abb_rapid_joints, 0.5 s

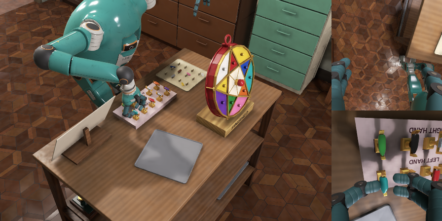R joints 103 111 -81 118 -69 69 127, 420 -367 56, 3 21 -98, 15 97 21, 19, tips 0 -18 130, 12 18 131, -12 18 131. L joints 114 115 -60 122 -62 103 -51, 362 379 211, 1 0 -100, 0 -100 0, 126, tips 0 75 145, 12 -74 147, -12 -74 147. Torso joints 364. Base. Camera 1063 -1255 1090, -35 64 -68, 87 50 2
T_ROB_R: MoveAbsJ [103.3,110.6,-81.1,118.3,-68.6,69.3,126.8], vmax, fine, tool0;
T_ROB_R: g_MoveTo 19.3;
T_ROB_R: Set_thumb [0.0,-18.4,129.8];
T_ROB_R: Set_index [11.5,18.0,131.1];
T_ROB_R: Set_middle [-11.5,17.8,130.6];
T_ROB_L: MoveAbsJ [114.1,114.6,-59.9,121.7,-62.2,102.8,-50.6], vmax, fine, tool0;
T_ROB_L: g_MoveTo 126.1;
T_ROB_L: Set_thumb [0.0,75.1,145.4];
T_ROB_L: Set_index [11.5,-74.1,146.5];
T_ROB_L: Set_middle [-11.5,-74.1,146.5];
Set_torso [363.8];
Set_base [0.0,0.0,0.0];

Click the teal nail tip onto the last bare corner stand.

T_ROB_R: MoveAbsJ [102.6,111.5,-81.7,118.0,-67.5,67.9,124.7], vmax, fine, tool0;
T_ROB_R: g_MoveTo 19.4;
T_ROB_R: Set_thumb [0.0,-18.1,129.8];
T_ROB_R: Set_index [11.5,17.9,131.0];
T_ROB_R: Set_middle [-11.5,17.9,130.5];
